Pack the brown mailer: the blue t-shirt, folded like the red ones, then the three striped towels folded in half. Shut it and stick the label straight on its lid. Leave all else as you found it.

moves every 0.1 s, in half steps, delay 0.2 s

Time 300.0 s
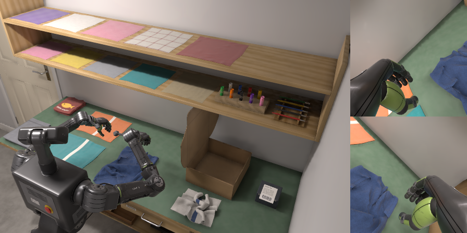C535 R451787586507599512530486595032t515523624i521571626m504571626r487571622l472572610e478777498 L392787618506599512440514421032t515477624i521430625m504430625r488429622l472427609e308777574

R506514510t500499500r500501500l500501500 L512514507t500501500i500499500m500499500r500499500l500499500
R513526518497502501500 L523526513497500501500
R519536527496502503500t500498500i500501500m500501500r500502500l500502500 L530538519496498503500i500498500m500498500
R523548533495502504500 L539548524497498501500m500499500r500499500l500499500
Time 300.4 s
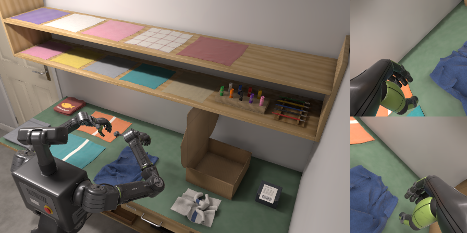C535 R452789588507599512530487595033t515523624i521571626m504571626r487571622l472573610e477777498 L393790619506599512440513421033t515477624i521430625m504429625r488429622l472427609e310778574

R525554537495504504500t500498500i500502500m500502500l500502500 L543554526497498501500t500502500i500498500m500498500r500498500l500498500
R526558540496504503500r500501500 L545558530496498503500i500499500m500499500
R527556542496504503500t500498500i500502500m500502500r500501500l500502500 L545556530496498503500i500499500m500498500l500498500
R528556541496504503500 L545556530497498501500i500499500m500499500r500499500
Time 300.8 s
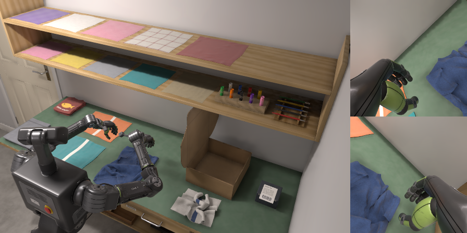C535 R457800596504600507532492594036t515521624i521572626m504572626r487573622l472575610e473780501 L402801625505600509441510420036t515478624i521427625m504427625r488427622l472425609e320781573

R525554541496504503500t500498500m500502499r500502500 L544556527497498501500t500502500i500498500m500499500r500499500l500499500
R525556541496504503500 L544556529497498501500m500499500r500499500
R526554540496504503500i500501500l500501500 L545556530497498501500r500498500l500499500
R524550536496502503500m500501500 L541552525497498501500m500499500r500499500
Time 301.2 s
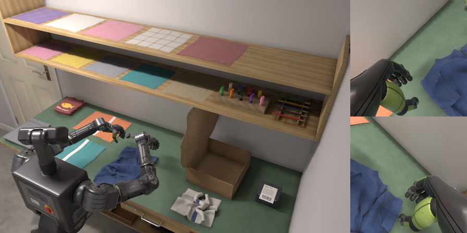C535 R463813606502600503535496594039t515520624i521574626m504574625r487574622l472576610e467780507 L411814632503600505442506419039t515480624i521426625m504426625r488426622l472424609e332782572

R519540531499502502500 L534542521
R513526521500502500500 L524530515500500500500
R508516511500502500500 L514516508
R504504505 L506504501500498500500
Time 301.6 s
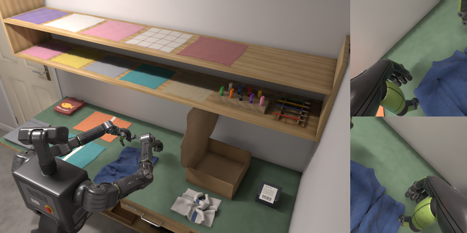C535 R468824613500600500537500593041t515519624i521575626m504575625r487575622l472577610e460777513 L419825638502600503442503418041t515481624i521425625m504425625r488424622l472423609e344781571

R500498500
hold
hold
hold
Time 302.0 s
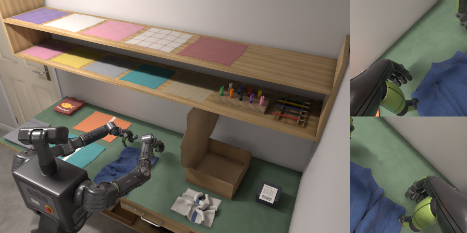C535 R469826615500600500538500593041t515519624i521575626m504575625r487575622l472577610e458776514 L421826639502600503443503418041t515481624i521425625m504425625r488424622l472423609e345780570

hold
R497496496
L497496498
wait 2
L499496497
hold
R497500496 L499498497
R498504495 L500504496
R497514494 L498514495
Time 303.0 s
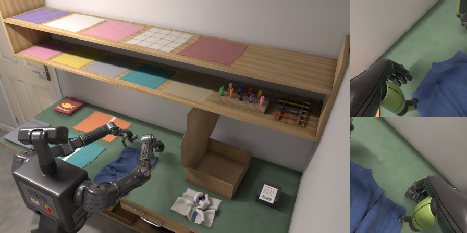C535 R469826615500600500538500593041t515519624i521575626m504575625r487575622l472577610e458777514 L420826639502600503443503418041t515481624i521425625m504425625r488424622l472423609e345780570

R497524494 L499524493
R494530494 L498530492
R495532493 L498532492
R495528493 L499528493
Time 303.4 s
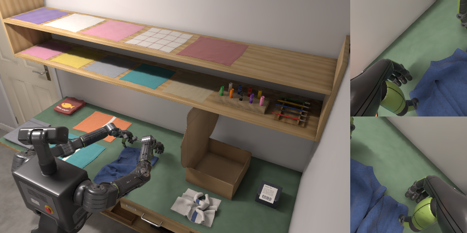C535 R468830614500600500538500593041t515519624i521575626m504575625r487575622l472577610e457779514 L421830638502600503443503418041t515481624i521425625m504425625r488424622l472423609e346782569

R496518495 L500516496
R497508496 L498508495499500502500
Lt501501501
R498506495t501502500i500497499r500494500l500494500 L499502497500500500500t501498500i500502500m500501500r500506500l500506500
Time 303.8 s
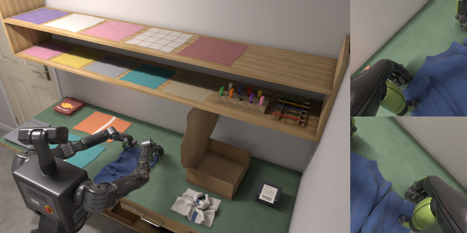C535 R467835614500600500538500593041t514519624i521575626m504575625r487575622l472577610e456780514 L420835638502600503443503418041t514481624i521425625m504425625r488424622l472423609e346783568

Rt502507499i500494499m500498500 L497502498t502491499i500506499m500503499
R498506495t502501500i500498499m500500501 Lt502484497i499509498m500505499
R497506494503500499500t502507500i500497500m500498500 L496502495t502483497i499509498m500505499r500503500l500502500
R498506495t501503501m500495500 Lt501487497i500507499m500504500r500503500l500503500
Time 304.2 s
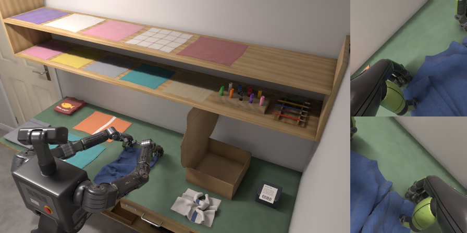C535 R467835613500600500537500593036t514521624i521571625m504574625r487570622l472572610e456780514 L420835637501600502443503418035t515477624i521429625m504427625r488430622l472428609e346784568

R499506493 L497500496501500498500t501492498i500505500m500504500r500504500l500504500
R499506493t501498500i500497500m500495500r500498500l500498500 Lt500494499i500504500m500504500r500504500l501505500
R498508492t502503500i500499500m501500500r500496500l500496500 L497498496t500495499i500504499m500504499r500504500
R498508492503500499500t502509498i500496499m500499499 Lt500495499i500504499m500504499r500504500l500504500
